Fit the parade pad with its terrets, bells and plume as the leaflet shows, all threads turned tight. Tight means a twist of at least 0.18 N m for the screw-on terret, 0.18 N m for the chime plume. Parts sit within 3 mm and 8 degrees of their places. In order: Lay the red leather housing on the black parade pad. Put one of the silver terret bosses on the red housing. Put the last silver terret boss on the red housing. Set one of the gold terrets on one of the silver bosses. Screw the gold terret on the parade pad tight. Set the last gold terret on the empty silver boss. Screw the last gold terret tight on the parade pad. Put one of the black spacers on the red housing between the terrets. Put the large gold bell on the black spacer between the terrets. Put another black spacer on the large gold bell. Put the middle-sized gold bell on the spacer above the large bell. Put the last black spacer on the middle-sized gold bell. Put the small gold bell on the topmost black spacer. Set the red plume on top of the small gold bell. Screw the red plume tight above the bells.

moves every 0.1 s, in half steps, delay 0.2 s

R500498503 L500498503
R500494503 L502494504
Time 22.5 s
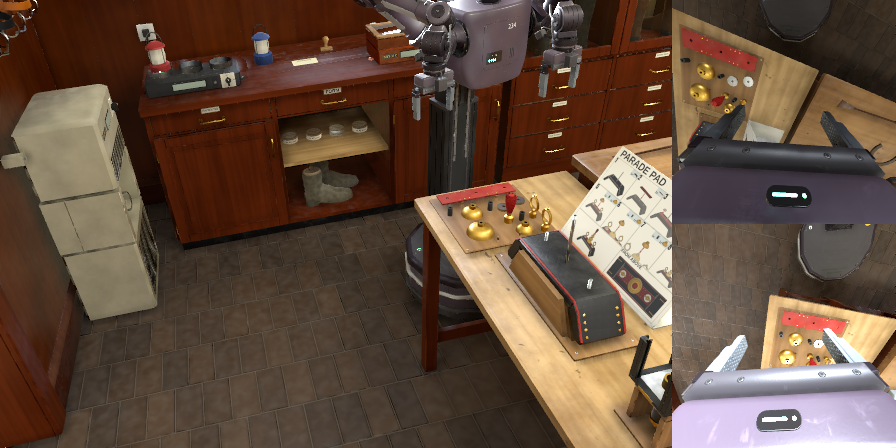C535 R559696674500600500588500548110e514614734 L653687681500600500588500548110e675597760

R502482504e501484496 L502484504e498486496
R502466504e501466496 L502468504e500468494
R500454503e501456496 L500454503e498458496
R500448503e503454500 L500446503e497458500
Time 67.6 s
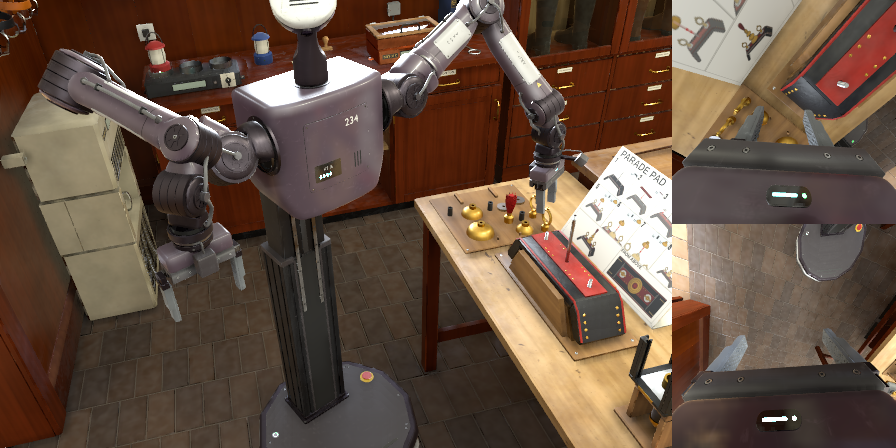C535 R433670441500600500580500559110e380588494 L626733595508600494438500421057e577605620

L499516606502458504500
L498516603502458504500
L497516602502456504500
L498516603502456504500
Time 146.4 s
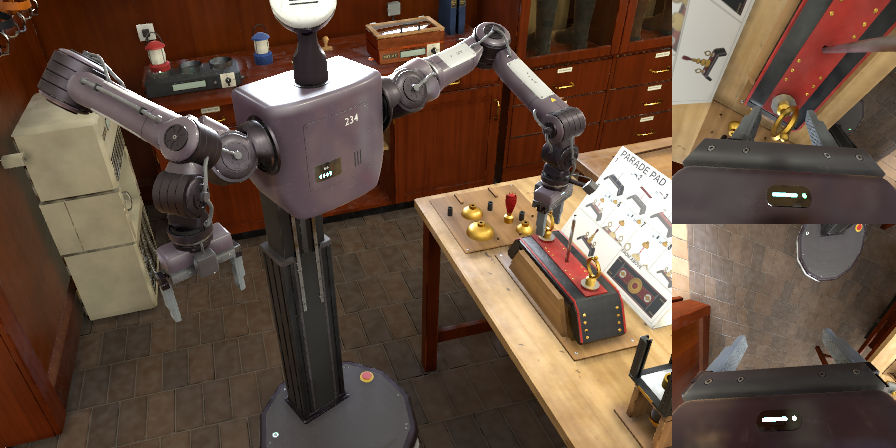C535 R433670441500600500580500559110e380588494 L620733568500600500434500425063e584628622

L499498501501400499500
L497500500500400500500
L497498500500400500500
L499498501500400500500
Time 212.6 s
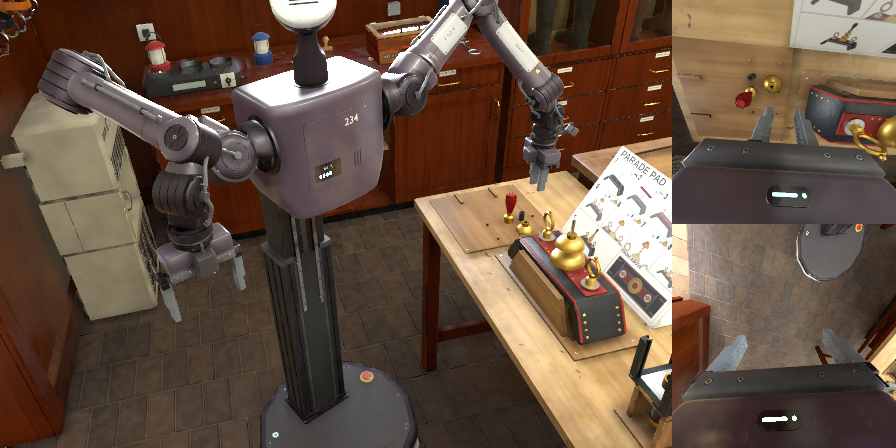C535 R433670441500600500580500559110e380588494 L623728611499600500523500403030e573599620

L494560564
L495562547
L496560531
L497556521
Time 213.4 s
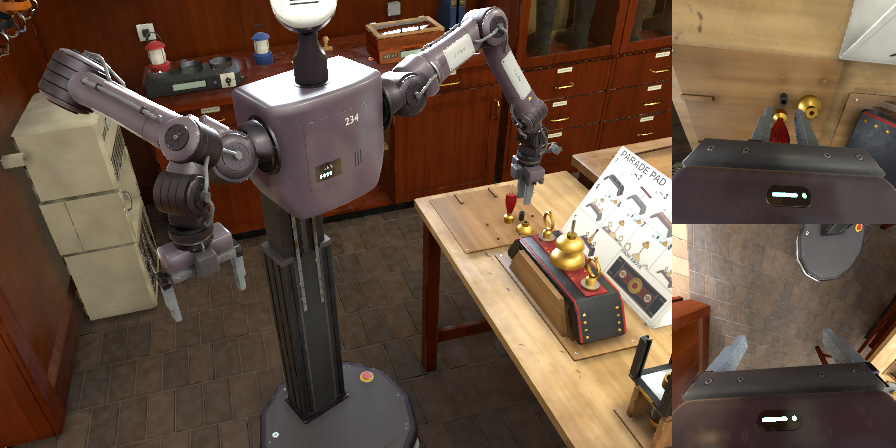C535 R433670441500600500580500559110e380588494 L622752630499600500523500403030e581617622

hold
hold
hold
hold
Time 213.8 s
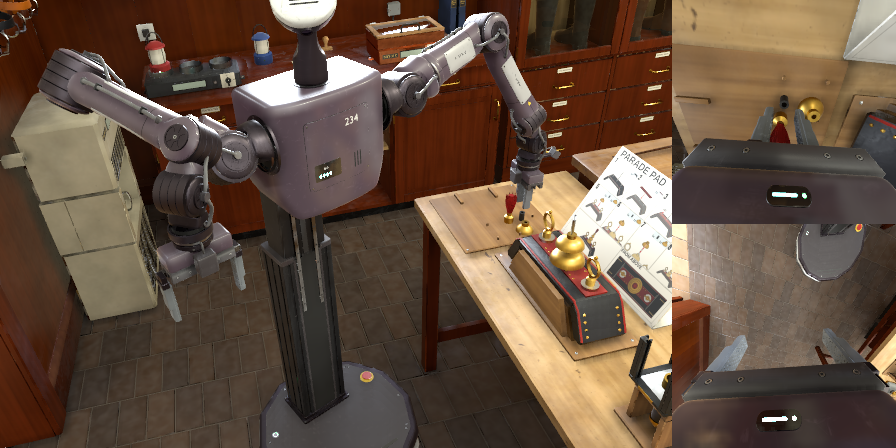C535 R433670441500600500580500559110e380588494 L622755630500600500523500403030e582620622

hold
L499504499
L500512500
L499522501
L499532501
L500534500
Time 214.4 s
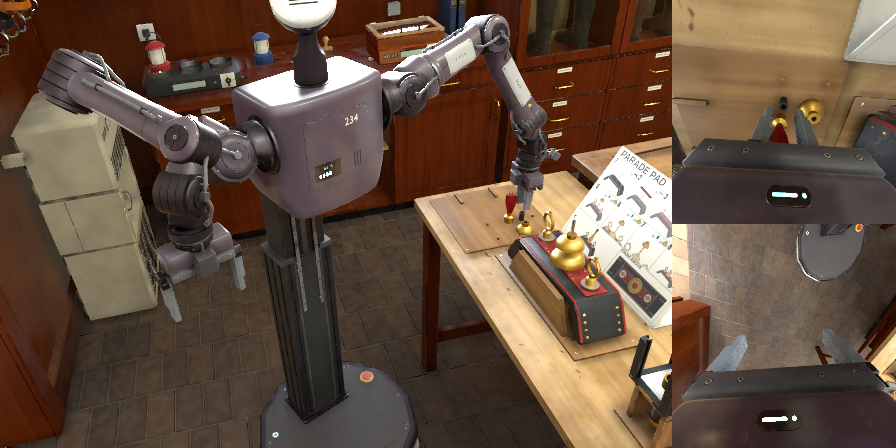C535 R433670441500600500580500559110e380588494 L622757630500600500523500403030e583621622

L500528500
L497518500
L497510500
hold
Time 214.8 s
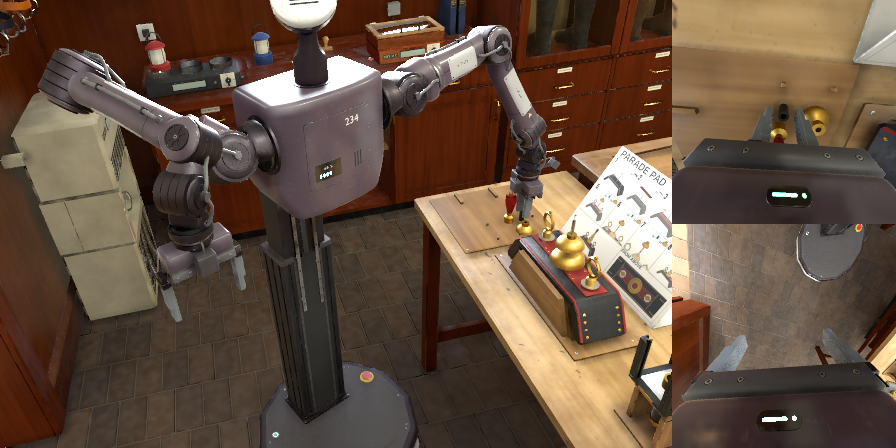C535 R433670441500600500580500559110e380588494 L623764630500600500523500403030e584628622

hold
L497498500500500500470
hold
hold
hold
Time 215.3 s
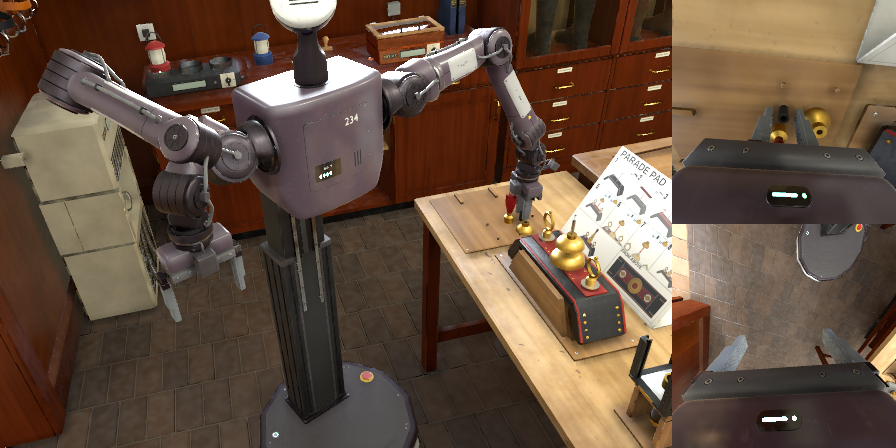C535 R433670441500600500580500559110e380588494 L623765630500600500523500403030e585629622

hold
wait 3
L497492500
L497484500
L499472499
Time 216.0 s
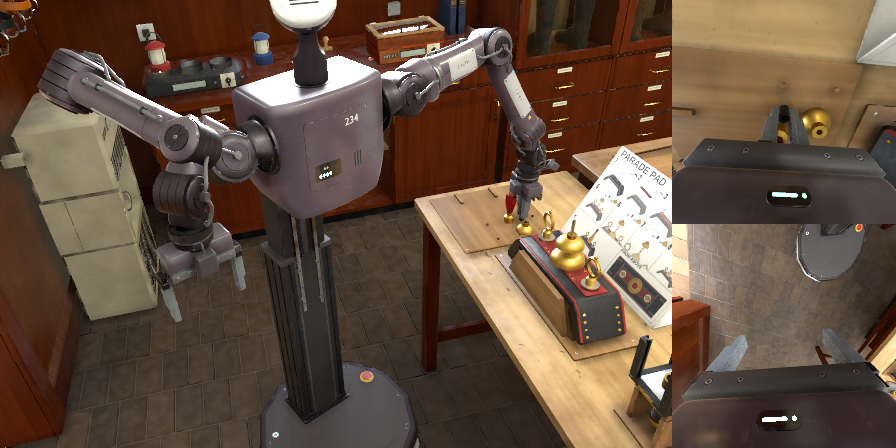C535 R433670441500600500580500559110e380588494 L623765630499600500523500403014e585629622

L498460493
L499444483
L498434472
L499428459
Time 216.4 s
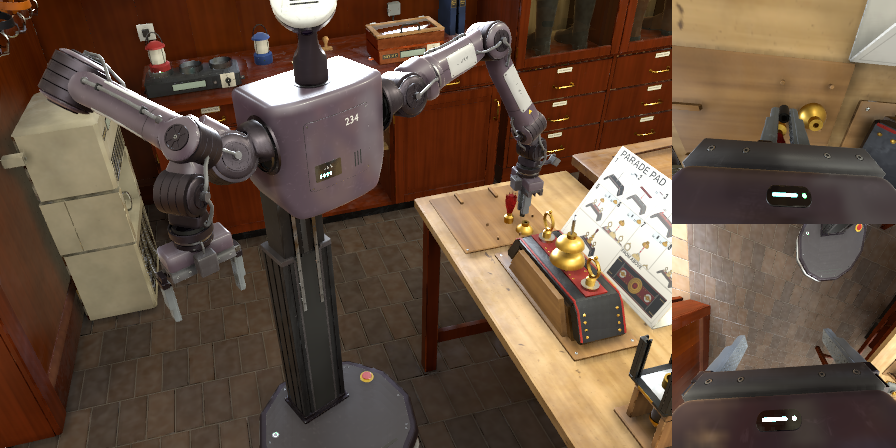C535 R433670441500600500580500559110e380588494 L623760629500600500523500403014e584624622

L499426448
L499428438500500503500
L502434429
L502438423499500501500
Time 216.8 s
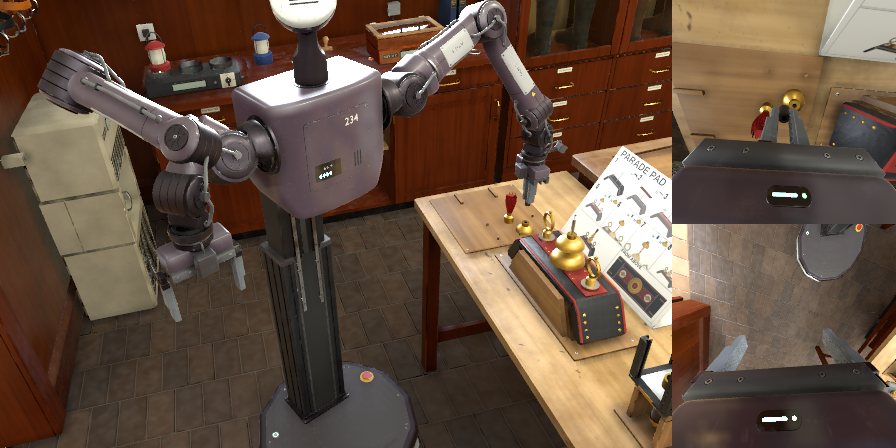C535 R433670441500600500580500559110e380588494 L623744621500600500523500403014e579612622

L501442421499500501500
L501442418499500501500
L501442418499500501500
L501444418500500503500
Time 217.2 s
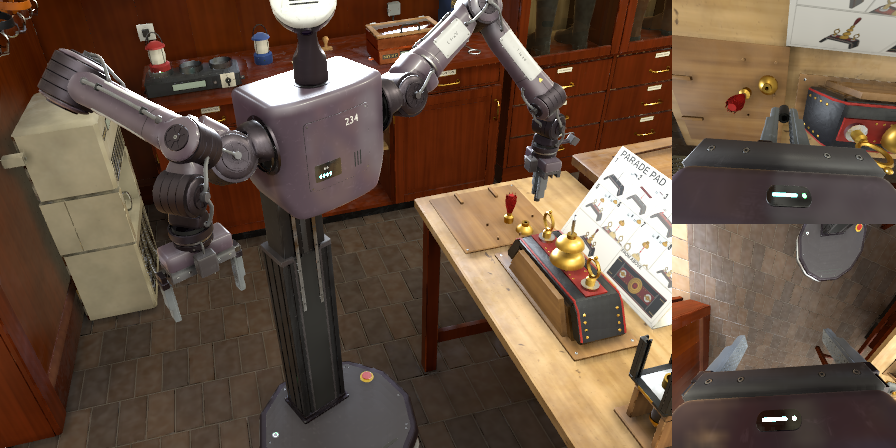C535 R433670441500600500580500559110e380588494 L624730604499600500523500403014e576604621

L501446418499500504500
L501444418
L501444418
L501444418499500501500
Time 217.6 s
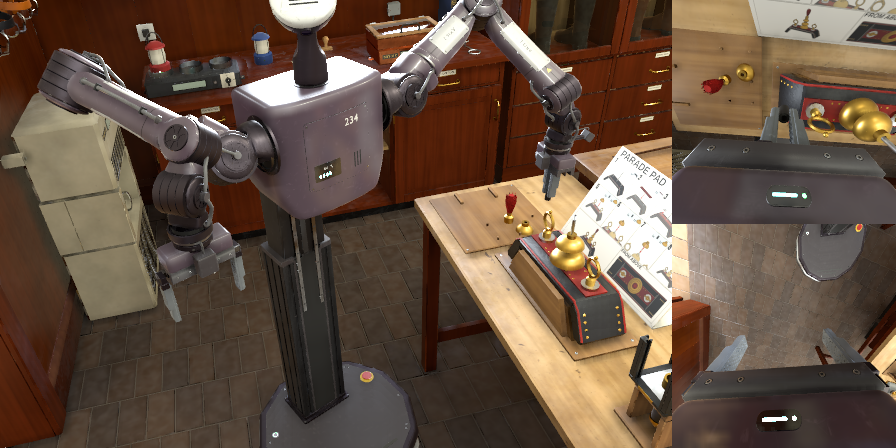C535 R433670441500600500580500559110e380588494 L625718585497600499523500403014e577602619

L501444418
L501442418499500501500
L501444421
L502450426499500501500
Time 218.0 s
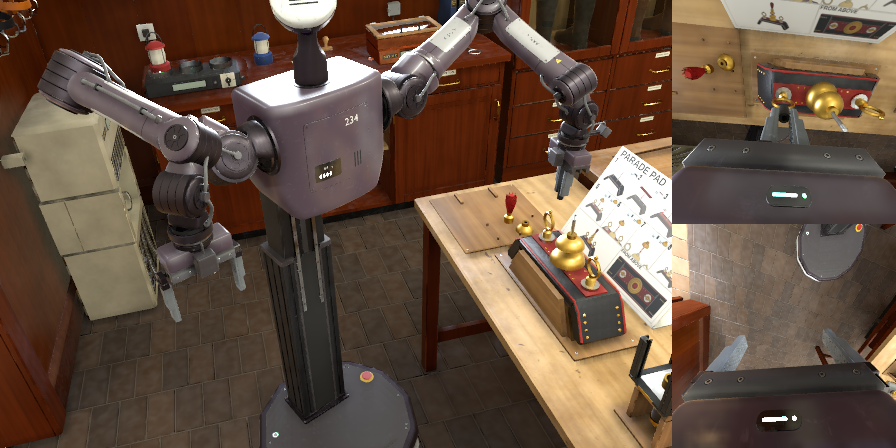C535 R433670441500600500580500559110e380588494 L625706567496600499523500403014e580603615

L501460433499500501500
L500474446
L499486459499500501500
L497498476
